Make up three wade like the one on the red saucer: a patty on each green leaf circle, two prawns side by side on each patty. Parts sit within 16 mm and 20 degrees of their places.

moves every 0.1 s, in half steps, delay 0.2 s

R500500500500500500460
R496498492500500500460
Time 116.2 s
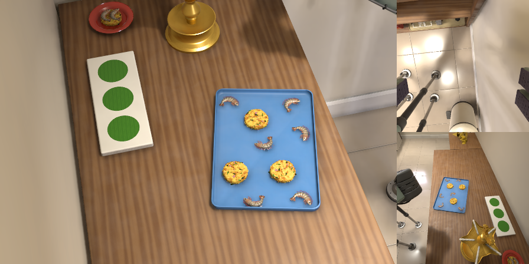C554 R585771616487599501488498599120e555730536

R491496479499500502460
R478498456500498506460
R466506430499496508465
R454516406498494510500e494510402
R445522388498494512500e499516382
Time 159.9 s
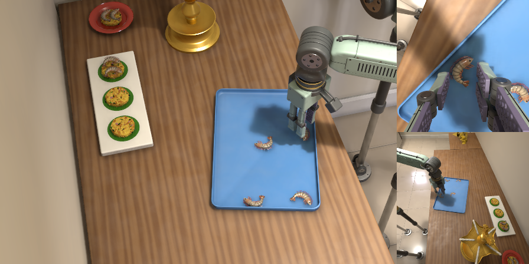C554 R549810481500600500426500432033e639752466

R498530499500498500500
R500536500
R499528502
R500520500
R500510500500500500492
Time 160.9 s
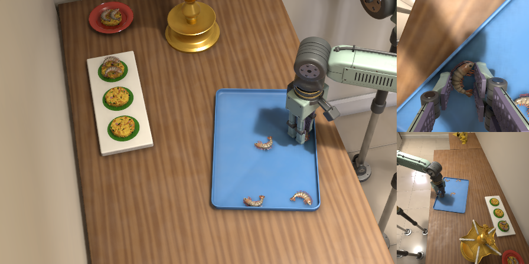C554 R549818481500600500427500432026e638756465

R500478500e499482504
R500466500
R500464500
R500474500
hold
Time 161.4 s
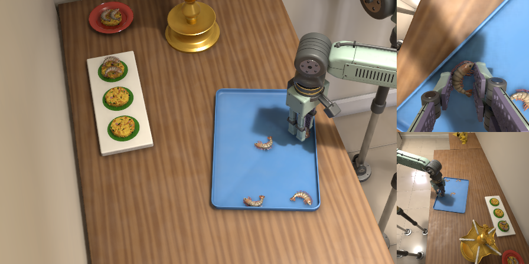C554 R549813481500600500427500432026e638753466

hold
hold
R487492500500496500500
R470484500500492500500
R441480499500482500500e437474481
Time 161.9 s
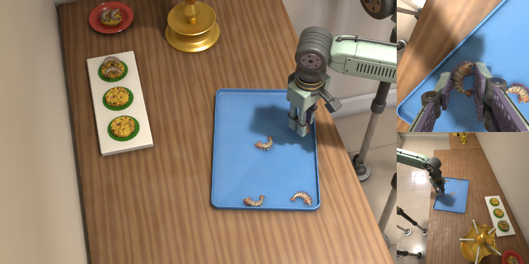C554 R549810481500600500428500431026e638752466

R415482499500474500500e413470476
R392484499500468500500e389470476
R377486499500464500500e375472482
R375486499497462501500e376478490
R372488500497460501500e373482498
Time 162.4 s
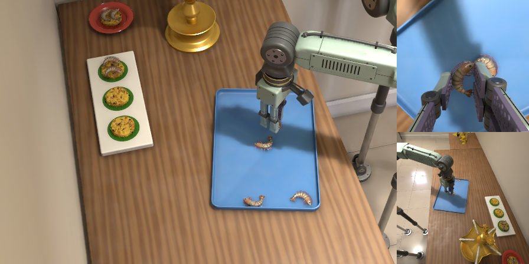C554 R526806481501600501445501416026e614745461

R370490499499460502500e376488506
R370494499499460502500e377492515
R370496499499460502500e379498522
R370500499499460502500e381504529
R373504498499462502500e384508536
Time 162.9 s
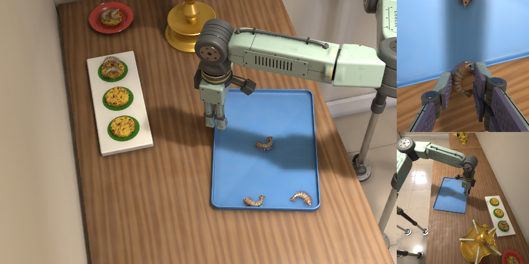C554 R493803481501600501478501402026e581742463

R373506498497462501500
R371508497497460501500
R375510497497462503500e385522564
R387514499499466504500e396524568
R403514498499470504500e406526570
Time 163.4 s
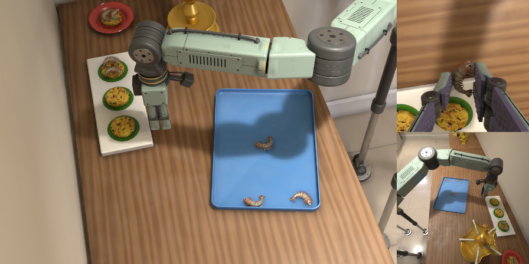C554 R460805481501600501512500401026e550747476

R429518497497476501500
R456520497497486501500
R480524497
R494524498499498502500
R498520499
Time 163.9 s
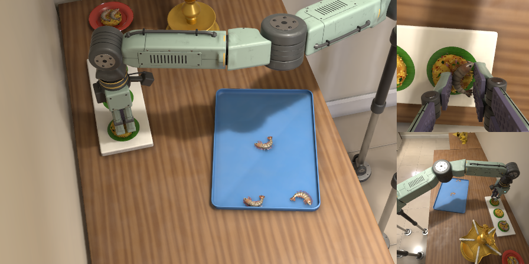C554 R444809481501600500529500404026e533753489

R501510498499500502508
hold
R501500498500500500500
hold
hold
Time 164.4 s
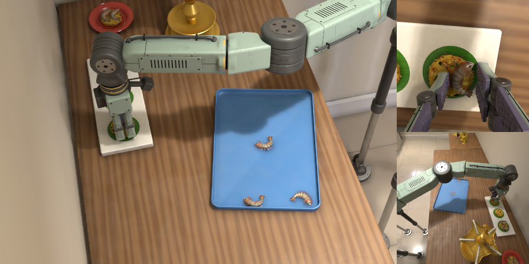C554 R444812481500600500529500404034e534754488

hold
R500490500
R502480501
R510474495
R524476486500502500490
R548482469500506500500e548478456
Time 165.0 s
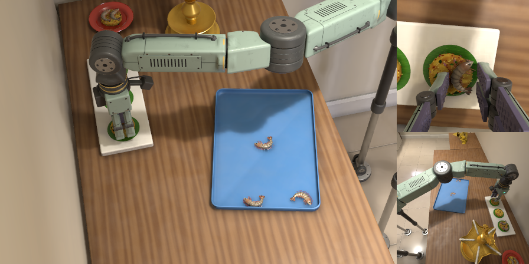C554 R444809481500600500529500404034e535753488

R570486455500508500500e571474441
R592488442500510500500e592476429
R599490439501510498500e599482434
R605492434501510498500e601482441
R608494433501512498500e607488448
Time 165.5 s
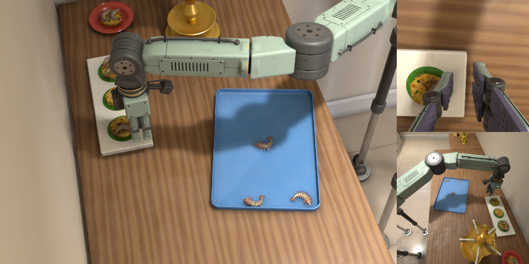C554 R460805470499600499523499403024e553747473

R608498433503512499500e604492455
R605502434503512499500e603496463
R608506433501512498500e603500470
R604508436501512498500e600504477
R607510435501510498500e596502482
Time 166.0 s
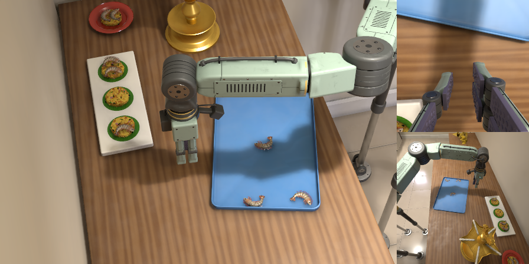C554 R487804454499600500514500401024e580745462

R604512436501510498500e591502489
R597516440501510498500e584508492
R581518449500510500500e568512495
R558520464e548508498
R535520479501504498500e526508499
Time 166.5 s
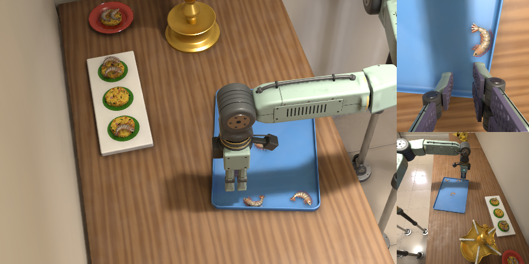C554 R513807438500600500504500400024e603746459

R514512490
hold
R500500500
hold
R500502500
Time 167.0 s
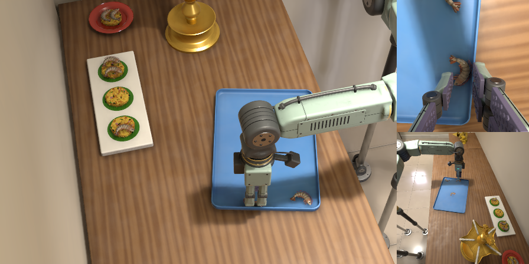C554 R520810433500600500501500400024e606748459

R500516500
R500532500
R502536501
R500530500
R500522500
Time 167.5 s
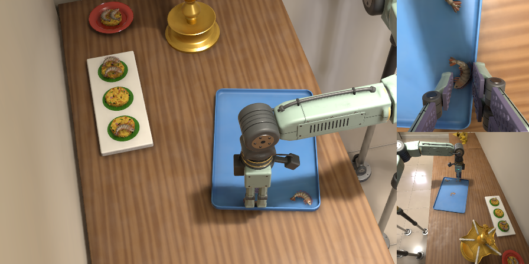C554 R520815434500600500501500400024e607750458

R500524500500500500489
hold
hold
hold
R500520506
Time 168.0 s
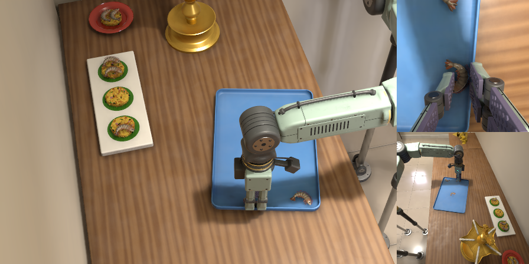C554 R520815433500600498501498400015e607750458

R500512506
R500500506
R500484506e497486503
R499470504
R500472500
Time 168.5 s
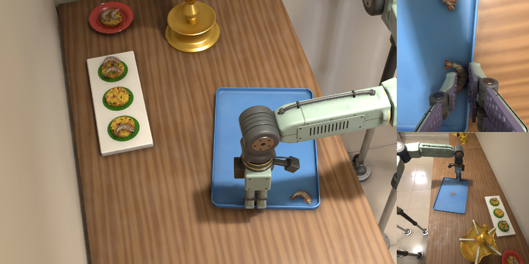C554 R520815434500600499501499400013e607750459

hold
hold
R500500500
R500500500500500500540
R500500500500494500540
R500500500500482500540
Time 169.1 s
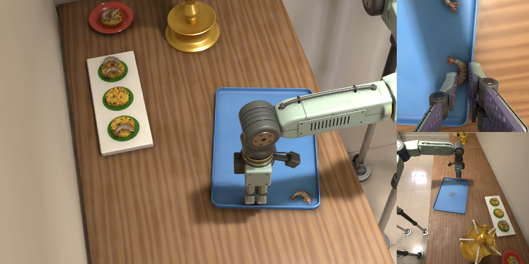C554 R520811434500600500501500400013e607748459

R499500502500464500539
R500500504500450500500
R500500504500436500500e499484504
R501500503500426500500
R499500504500422500500
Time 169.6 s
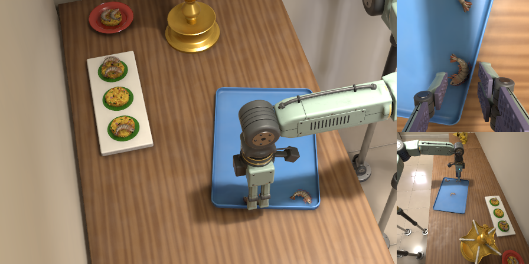C554 R520811434500600500529500404047e607746459

R500502504500422500500e498482506
R499502504500422500500
R500502504500422500500
R500504504500424500500
R500502504500426500500e503506499
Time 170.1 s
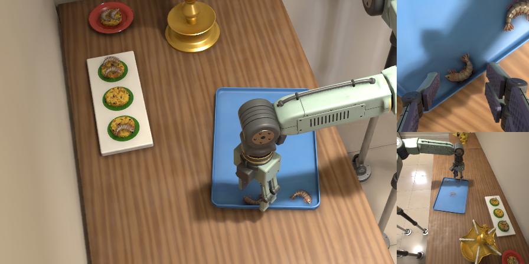C554 R520811435500600500584500446057e606743461

R499502504500428500500
R499504504500438500500
R499504502500456500500
R499504502499474502500
R500510500499488502500
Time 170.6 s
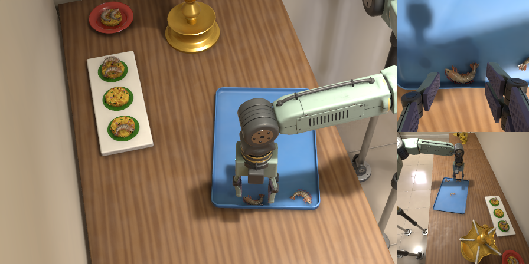C554 R520812436501600500600499503056e606743461

R500520500500496500500
R500526500
R500526500
R502518501
R500512500500500500489
